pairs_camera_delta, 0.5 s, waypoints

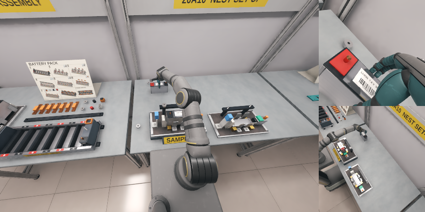R -4 -186 904, 0 61 79, -10 -79 61, 64, tips 12 1 104, 17 77 105, 3 78 105. Base. Head -6 53. Camera 690, 0 -61 -80

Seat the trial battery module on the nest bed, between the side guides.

position x=+0 y=+5 z=+6 rotation rx=+0.1 ry=+0.0 rz=-0.5 grip=-2 thumb thumb_x=+0 thumb_y=+3 thumb_z=+0 index index_x=+0 index_y=-3 index_z=+0 middle middle_x=+0 middle_y=-2 middle_z=+0 | base forward=+0 left=+0 turn_left=+0.0
